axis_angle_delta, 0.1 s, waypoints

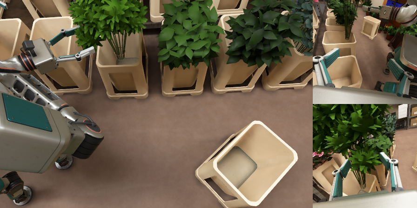R 550 -109 624, 98 -17 -13, -18 -98 -5, 93. L 359 261 582, 38 -82 -42, -91 -42 0, 144. Camera 399 -673 1237, 25 31 -92, 73 -68 -3

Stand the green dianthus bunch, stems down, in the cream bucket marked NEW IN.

right position: -0.8 -1.1 1.8; rotation: 0.25 -0.94 -0.22 0.5; gripper: 7.8
left position: -0.1 0.0 0.0; rotation: -0.35 0.03 -0.94 0.3
